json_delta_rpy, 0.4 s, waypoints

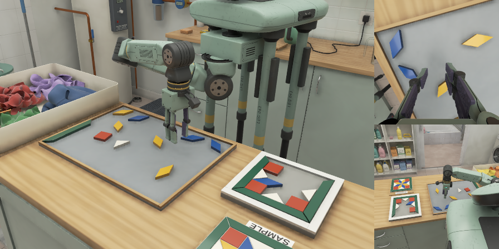R 567 146 72, 0 0 -100, 100 -7 0, 40. Base. Camera 1187 822 576, -62 -64 -46, -72 69 1

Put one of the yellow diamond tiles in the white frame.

{"arm": {"position": {"x": 13.8, "y": -77.1, "z": -14.2}, "rotation": {"roll": -0.2, "pitch": 0.2, "yaw": -2.6}}}
